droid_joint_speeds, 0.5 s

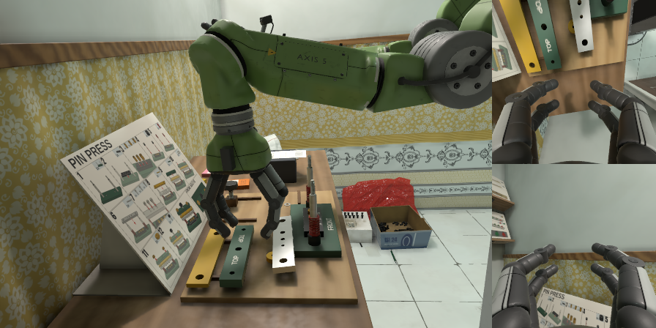R joints 6 -44 74 59 142 -51 -16, 581 -118 447, 79 45 41, 51 -86 -2, 55, tips 18 -35 147, 18 35 147, -18 35 147, -18 -35 146. L joints 5 -10 50 65 50 -137 36, 477 237 154, -5 2 -100, -98 18 6, 48, tips 18 32 146, 18 -32 147, -18 -32 146, -18 32 147. Torso joints 830. Base. Camera 393 753 420, 14 -94 -31, -99 -12 -9

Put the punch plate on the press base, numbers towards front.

[0.06, 0.07, -0.06, -0.01, -0.03, -0.28, 0.03, 0.57, 0.000, 0.000, 0.000, 0.000, 0.000, 0.000, 0.000, 0.000, 0.000, 0.000, 0.000, 0.000, -0.12, -0.01, 0.01, -0.05, -0.02, 0.03, 0.16, 0.62, 0.000, 0.000, 0.000, 0.000, 0.000, 0.000, 0.000, 0.000, 0.000, 0.000, 0.000, 0.000, 0.000, 0.000, 0.000, 0.000]
